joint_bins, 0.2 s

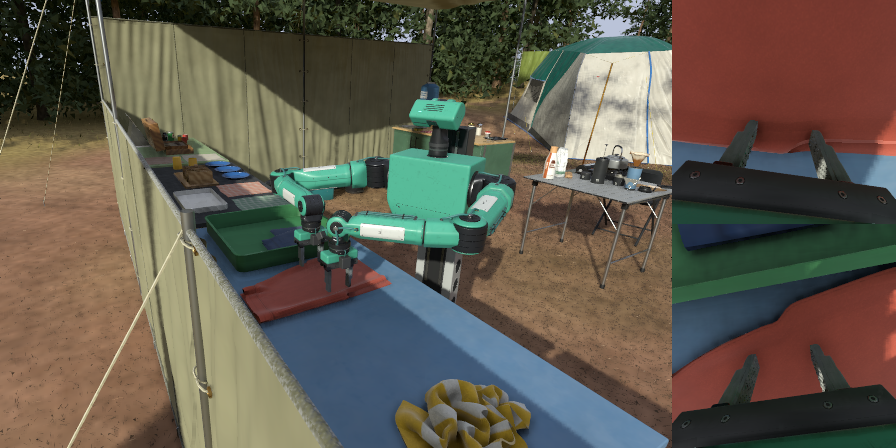R joints 79 53 -82 114 -96 92 -5, 528 -249 39, 0 0 -100, -91 42 0, 62. L joints 86 6 -90 77 86 -89 -44, 614 -70 38, 0 1 -100, -91 42 0, 62. Torso joints 504. Base. Camera 1581 569 670, -78 -53 -34, -57 82 3

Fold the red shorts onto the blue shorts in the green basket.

126 127 127 127 125 126 128 143 126 128 127 128 126 130 128 144 128 128 128 128
